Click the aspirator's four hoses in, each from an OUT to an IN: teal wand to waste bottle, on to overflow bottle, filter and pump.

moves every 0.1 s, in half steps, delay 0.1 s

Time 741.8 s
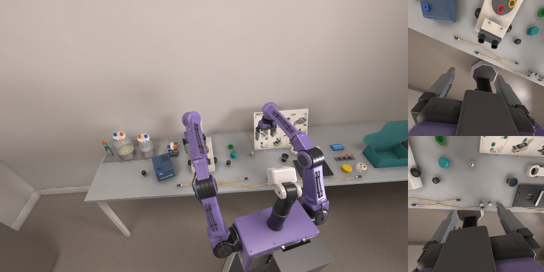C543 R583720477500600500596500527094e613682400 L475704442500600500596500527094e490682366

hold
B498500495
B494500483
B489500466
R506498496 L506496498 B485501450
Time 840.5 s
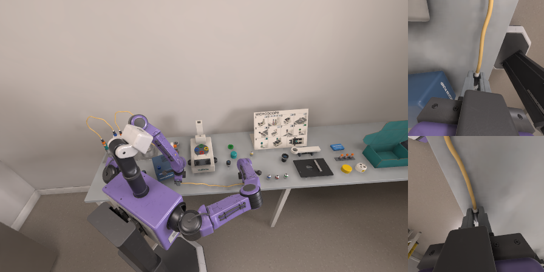C543 R555792439514599500502500600014e540700363 L439782438486599500503500400014e399660455

R424416467500500504500e513452452 L484440500
R401444453500502506500e511460454 L486440502
R385468446500502506500e509468456 L486440506
R377478444500502508500 L486442510
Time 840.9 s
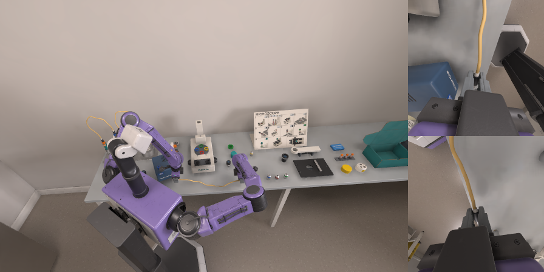C543 R544777434513599501503499600014e542691356 L436772438486599500503501400014e390654454

R373480446502502510500 L484444518
R371480448502504512500 L484446526
R369480454504504514500e500484484 L481448538
R367480462504506518500e500490492 L479452548500498500500
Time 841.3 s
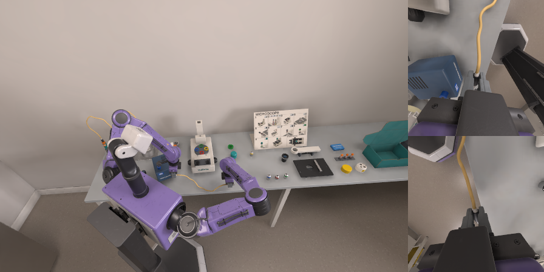C543 R522773425508600502504497600014e543687350 L434762441486599500503500400014e381650453

R362480474508506524500 L475460568
R360480482510508530500 L473468586
R356480494512510534500 L473480600e448520517
R356478504511512540500 L474490606e458526521
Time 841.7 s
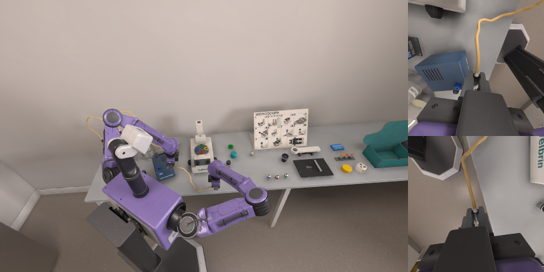C543 R499770419496600507509494599014e543685349 L430754452487599499504500400014e369650453

R360478514513512542500 L476498608e468530524
R366478520513514546500 L476502608e474528522
R368478524515514546500 L476502606e480528520
R370478526515514546500 L476502606502498500500e486528520
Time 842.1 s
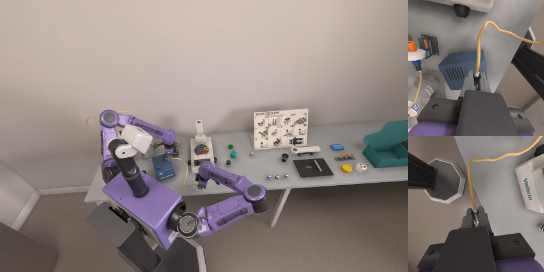C543 R475766421474595515518490598014e542686354 L426753470487599499504500400014e362655457

R370476526515514546500 L484506606e498532524
R372474526515514546500e491538540 L492510606e512532526
R374474526517514546500e487540544 L505514596e526532526
R376474528517514546500e483546548 L517516582e536530525
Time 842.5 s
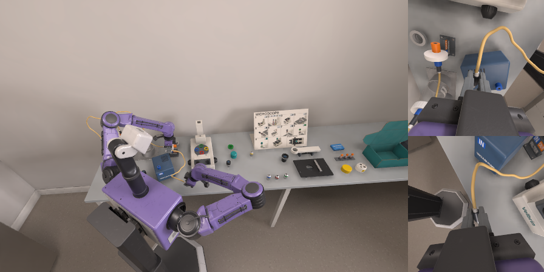C543 R453762425452584526529487595014e541691360 L422754488486599499505500400014e361660461

R378472528517514546500e479556550 L527518568e544530523
R382470532515514546500e477578548 L535520559e550530521
R393470538515512546500e475602538 L541522551500498500500e554532519
R405470549515514546500e474620528 L545524547
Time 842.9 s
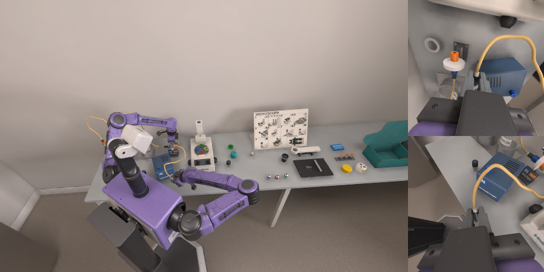C543 R431758430435566538541488591014e537700369 L426757502486599499505500400014e368665465

R421470559517514546500 L549526543
R433470569517514546500 L551526541
R447470577517514546500 L551528539
R455472581515516544500 L547532539
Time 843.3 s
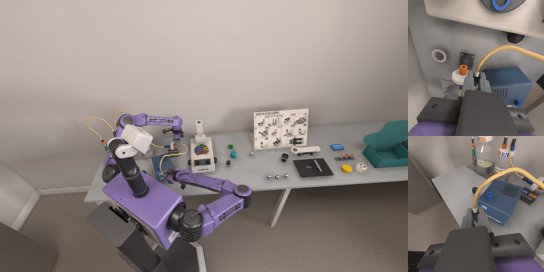C543 R417753440424543548550492586014e532720374 L434761510486599498506499400014e378671468

R455482581513514540500 L534542534
R453496577512512534500 L518548528
R457510561508508522500 L500546516
R463518541 L490536508
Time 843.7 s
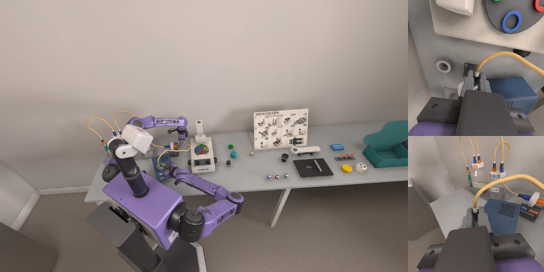C543 R408750454420520557557498582014e522738375 L440768516486599498506499400014e387679469

R474518524502502504500 L488524502
R482514514 L490516500
hold
hold
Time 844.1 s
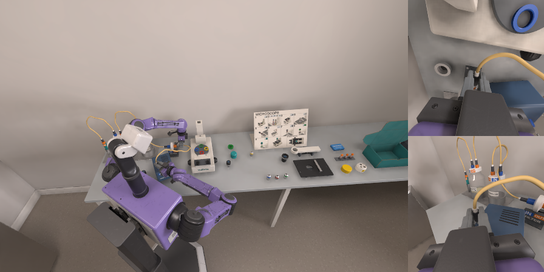C543 R403753459420515558559500581014e514743377 L439773517486599499506500400014e387682470

hold
R500500500
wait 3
L510500502
L518500506502502498500
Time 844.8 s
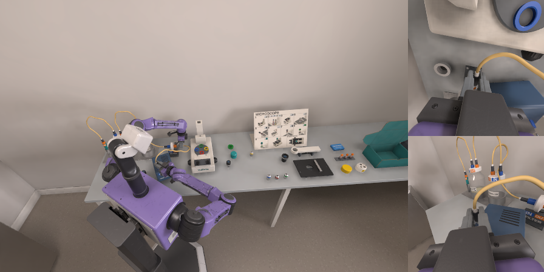C543 R403753460420515558559500581014e514743378 L438773517486599499506500400014e387682470

hold
hold
L502500500500502500500
hold
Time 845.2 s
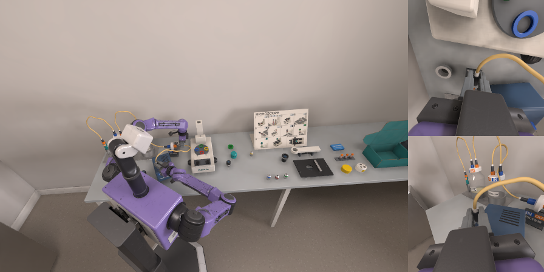C543 R403753460420515558559500581014e514743378 L440774518487599500505500400014e389683470

hold
hold
hold
R504506506502504502500 L492498500
R508512512 L484498500
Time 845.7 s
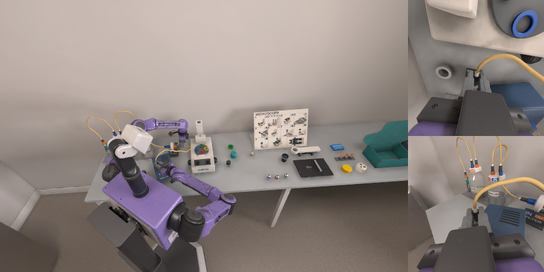C543 R403753460420515558559500581014e514743378 L440774518487599500504500400014e389683470

R508516512500504502500 L480498502e478500506
R504514508500504500500 L482500500e482498504
R502516504 L486500500e484500504
R500516502e492514492 L486500500e488496502
